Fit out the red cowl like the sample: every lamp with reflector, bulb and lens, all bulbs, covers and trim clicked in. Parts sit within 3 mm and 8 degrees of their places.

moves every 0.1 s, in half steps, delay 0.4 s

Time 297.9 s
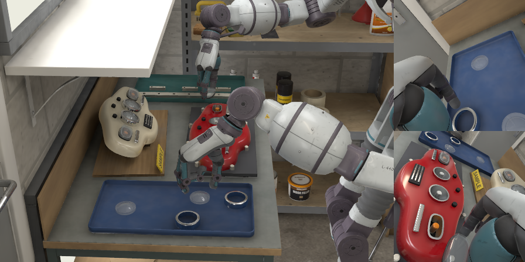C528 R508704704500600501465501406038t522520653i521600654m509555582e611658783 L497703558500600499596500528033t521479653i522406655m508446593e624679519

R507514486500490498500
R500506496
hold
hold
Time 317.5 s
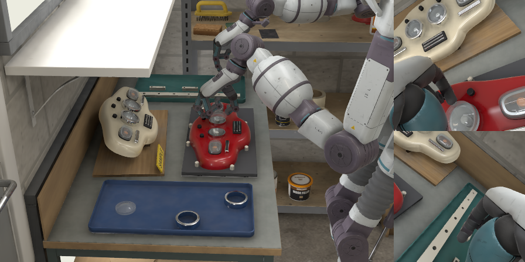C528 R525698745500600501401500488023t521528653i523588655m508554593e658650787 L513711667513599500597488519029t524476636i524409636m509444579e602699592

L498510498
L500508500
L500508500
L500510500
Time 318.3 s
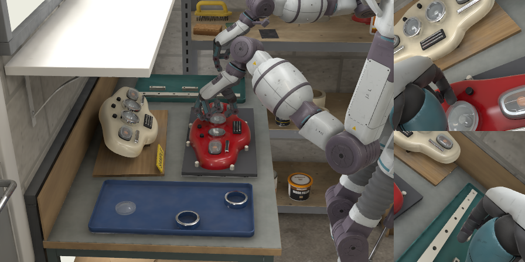C528 R525698745500600501401500488023t521528653i523588655m508554593e658650787 L513713667513599501597488519029t524476636i524409636m509444579e603699591

L500498500t500499500i500501500
L500496500t500500501i500500501
L500492500t500501502i500499502
L500484500t499501502
L500476500500500502500t500501501m500501502e488498499
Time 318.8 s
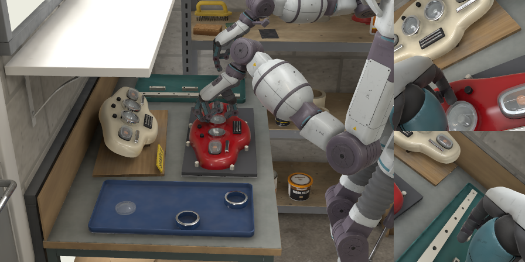C528 R525698745500600501401500488023t521528653i523588655m508554593e658650787 L513714667512599501597488519029t524476636i524409636m509444579e603699591

L500474502499500514500t500501500i499499501m500501507
L502478502498500526500t500501500i499498501m500502509
L504488502499500520500m500501509
L502496500t500501500m500500507
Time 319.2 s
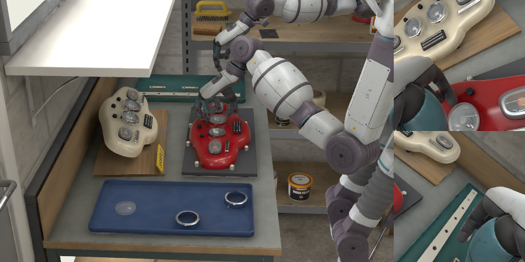C528 R525698745500600501401500488023t521528653i523588655m508554593e658650787 L513711667512599501597488519031t523477638i524407638m509444579e602699592

hold
hold
L493498482m500500501
L485496459500504500500
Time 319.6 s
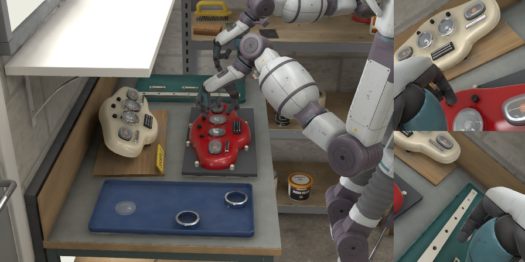C528 R525698745500600501401500488023t521528653i523588655m508554593e658650787 L513708667500600500598500519032t523478638i524406639m509446589e604699588

L473494430500506500500e490496439
L464494409500508500500e489492421
L459490397500508500500e490490413
L459492393500508500500e492488413
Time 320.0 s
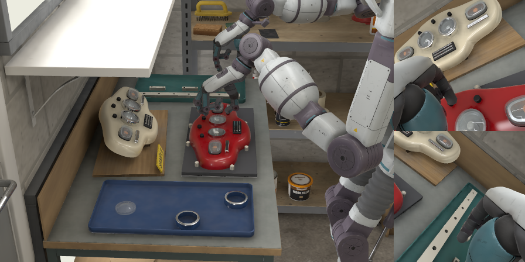C528 R525698745500600501401500488023t521528653i523588655m508554593e658650787 L512708665500600500598500519033t524479638i524406639m509446592e604699588

L459492393500508500500e494484413
L457492395500508500500e494480413
L455494395500508500500e494476415
L455498395500508500500e496474416
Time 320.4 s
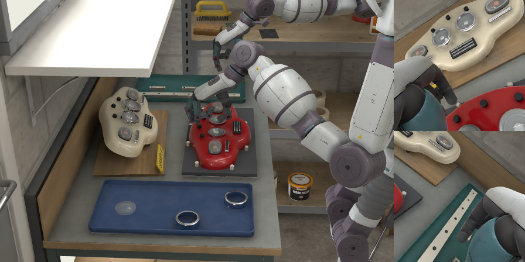C528 R525698745500600501401500488023t521528653i523588655m508554593e659650787 L504706646500600500599500513033t524479638i524406639m509446593e602698573

L453498397500508500500
L453500397500510500500
L453502397500510500500
L451504399500508502500
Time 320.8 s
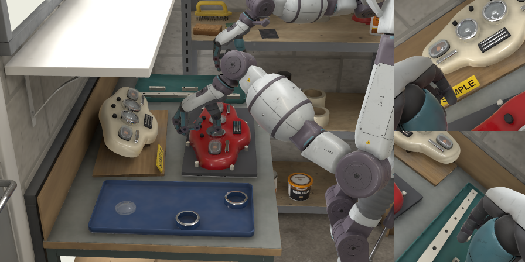C528 R525698745500600501401500488023t521528653i523588655m508554593e659650787 L495705624500600500600500507033t524479638i524406639m509446593e600694555

L444508402500508502500
L440514404500510500500
L432518409500510500500
L427524417500508502500e473466458
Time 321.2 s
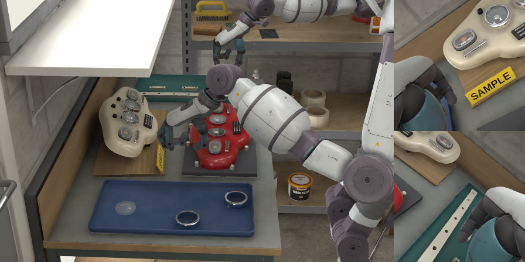C528 R525698745500600501401500488023t521528653i523588655m508554593e659650787 L485705602500600499600500500033t524479638i524406639m509446593e599687538

L423532425500508502500e468472472
L418534430500508502500
L418538438500508500500
L421540447500508500500
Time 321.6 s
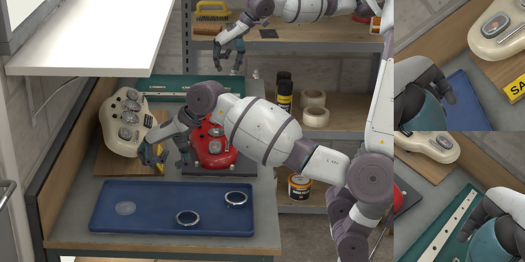C528 R525698745500600501401500488023t521528653i523588655m508554593e659650787 L472708583500600499600500493033t524479638i524406639m509446593e596680527

L439534460500506502500
L458522473
L481510489500502502500
L494504498
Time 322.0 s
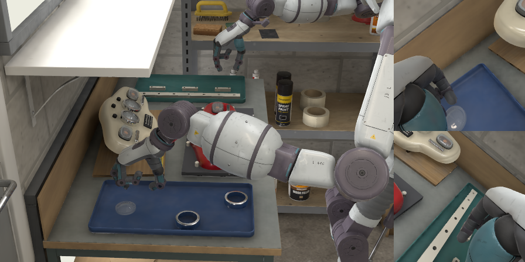C528 R525698745500600501401500488023t521528653i523588655m508554593e658650787 L455715569501600499599499487033t524479638i524406639m509446593e588675523

hold
hold
hold
hold
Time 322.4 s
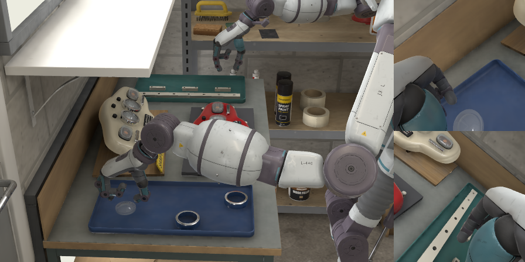C528 R525698745500600501401500488023t521528653i523588655m508554593e658650787 L447719564500600500599500484033t524479638i524406639m509446593e581673523

L502514500500500498500
L504528500500500494500
L502534500
L500530500
L500520500
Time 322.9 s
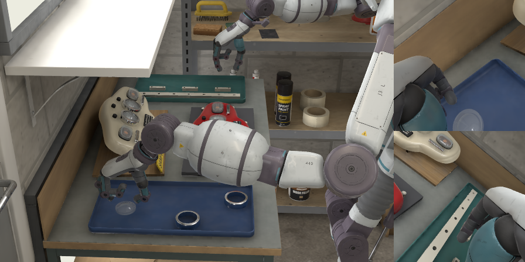C528 R525698745500600501401500488023t521528653i523588655m508554593e658650787 L447719564500600499599500485033t524479638i524406639m509446593e581673523

hold
Li500499500
hold
Lt500498497i500501497
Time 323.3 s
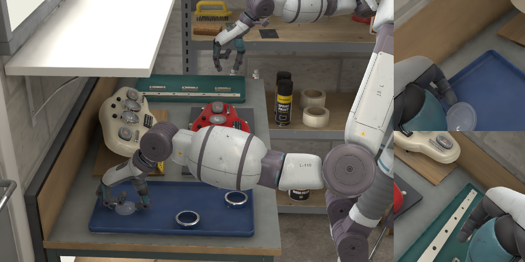C528 R525698745500600501401500488023t521528653i523588655m508554593e658650787 L448726564502600499599498484032t524479638i524406639m509446593e581674525

Lt500495496i501505497
Li501505497
Lt500501501i500501500
Lt500500502i500502500m500500499
Lt500498501m500500496
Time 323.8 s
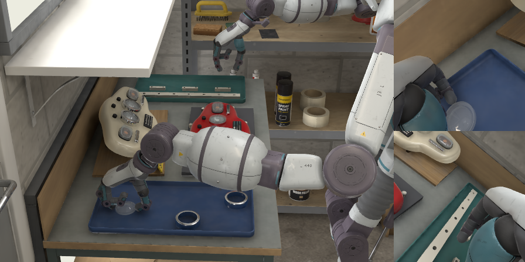C528 R525698745500600501401500488023t521528653i523588655m508554593e658650787 L448726564502600499599498485032t524478637i524406638m509446593e581674525

hold
L500500500t501497499i501503499m500500496
L500496500m500500496
L500492500m500500496
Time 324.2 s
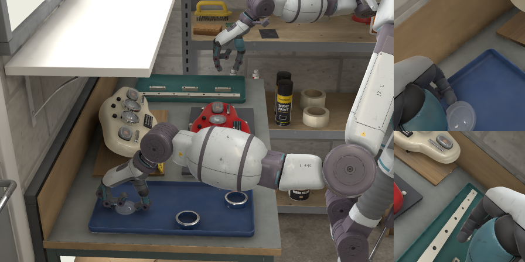C528 R525698745500600501401500488023t521528653i523588655m508554593e658650787 L448726564502600499599498485029t524477636i524408636m509446593e581674525

L500488500i500502499m500500497
L498482500t500496497i500504498m500499497
L498478500t500495496m500500497
L500478500m500500497
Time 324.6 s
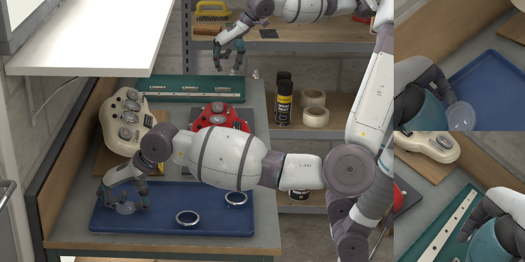C528 R525698745500600501401500488023t521528653i523588655m508554593e658650787 L448725564502600499599498485028t524476635i525409636m509446586e581674525

L500482500t501495498m500499497
L500486500i501505499m500499497
L500490500
hold
